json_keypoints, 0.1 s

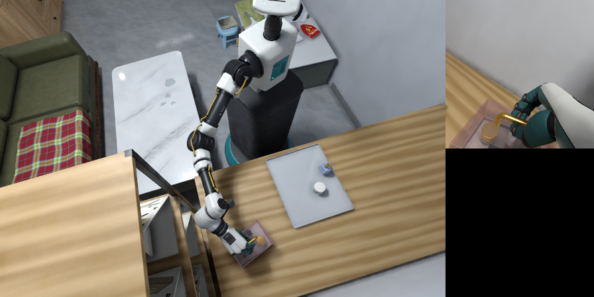R 559 -540 135, 32 37 -87, 94 -4 33, 6, tips 16 37 124, 24 59 125, 6 57 125, -10 43 56, -22 42 51. Base. Camera 599 -577 1141, -40 17 -90, 58 81 -10
{"arm": {"points": [521.0, -584.5, 239.6, 546.9, -539.6, 130.6, 571.9, -540.7, 139.2], "thumb": [15.6, 36.7, 124.0], "index": [23.9, 58.7, 125.4], "middle": [6.2, 57.5, 125.1], "ring": [-9.9, 43.0, 55.8], "little": [-21.8, 42.0, 50.9]}, "base": [0.0, 0.0, 0.000]}

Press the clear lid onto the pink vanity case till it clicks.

{"arm": {"points": [520.9, -584.3, 239.6, 549.9, -539.7, 131.6, 568.8, -540.5, 138.1], "thumb": [16.8, 45.6, 121.2], "index": [22.7, 52.2, 123.3], "middle": [5.8, 53.3, 122.8], "ring": [-10.0, 43.2, 55.7], "little": [-21.5, 42.0, 50.8]}, "base": [-0.1, 0.1, -0.001]}
